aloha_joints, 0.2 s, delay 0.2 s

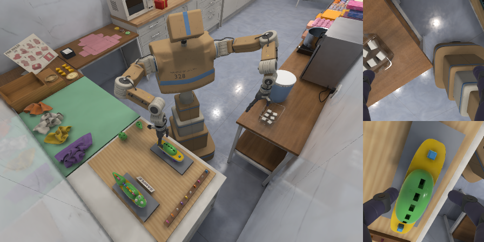R joints 109 31 -118 91 -71 15 6, 432 -277 969, 0 0 -100, -80 59 0, 65, tips 0 -41 146, 0 41 146. L joints 123 38 -126 89 -76 25 -135, 430 359 1042, 0 0 -100, 0 -100 0, 126, tips 0 75 146, 0 -74 147. Torso joints 545. Base. Camera 1040 -281 1915, -60 13 -79, 28 96 -7
[2.147, 0.668, -2.199, 1.546, -1.325, 0.439, -2.348, 1.00, 0.000, 0.075, 0.146, 0.000, -0.074, 0.147, 1.902, 0.536, -2.060, 1.594, -1.238, 0.261, 0.100, 0.52, 0.000, -0.041, 0.146, 0.000, 0.041, 0.146, 0.545, 0.000, 0.000, 0.000]

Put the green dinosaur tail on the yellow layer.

[2.147, 0.667, -2.199, 1.545, -1.326, 0.439, -2.348, 1.00, 0.000, 0.075, 0.146, 0.000, -0.074, 0.147, 1.972, 0.638, -2.159, 1.805, -1.162, 0.227, -0.385, 0.52, 0.000, -0.042, 0.146, 0.000, 0.042, 0.146, 0.545, 0.000, 0.000, 0.000]
